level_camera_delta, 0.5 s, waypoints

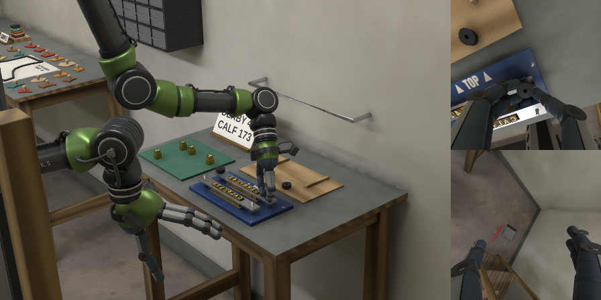R -100 659 1032, 67 74 -8, 74 -67 -9, 126, tips 0 -75 146, 12 74 147, -12 74 147. L 74 841 1590, 0 100 2, 15 2 -99, 15, tips 0 17 144, 12 -17 146, -12 -12 145. Base. Camera 888, -2 41 91, 100 4 0

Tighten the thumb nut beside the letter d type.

R501500500500500500500i500500500m500500500 L503500499500656500485t500481492i500516494m500510496 B500500500
